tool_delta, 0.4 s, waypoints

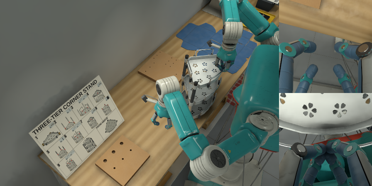R 386 932 908, 5 100 -4, 99 -4 12, 1, tips 0 -8 121, 10 0 122, 0 6 122, -7 0 122. L 99 963 640, 0 100 0, -38 0 93, 39, tips 0 26 123, 27 0 123, 0 -26 123, -26 0 123. Camera 1268, 0 77 63, 100 0 0

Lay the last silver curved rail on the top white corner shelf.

R500500500500500500534t500480501i519500500m500523500r479500500 L500500500500500500501t500500500i500500500m500500500r499500500
